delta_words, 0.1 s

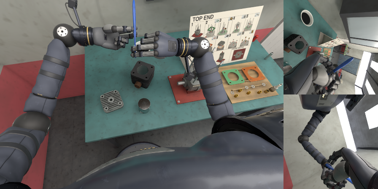R -16 352 340, -92 34 21, -40 -74 -55, 26, tips 15 26 125, 23 67 125, 6 67 125, -10 40 66, -21 39 60. L -33 311 404, 91 -35 -23, -41 -72 -56, 8, tips 16 -37 123, 23 -60 124, 6 -60 124, -10 -43 56, -22 -42 51. Base. Head -16 63. Camera 687, 0 89 45, 100 0 0

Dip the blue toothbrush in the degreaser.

R right 0 close 12t500507500i500495500m500495500r500500500l500500500 L close 8t501494498i500503499m500502499r500500500l501501500 B500500500 E500500
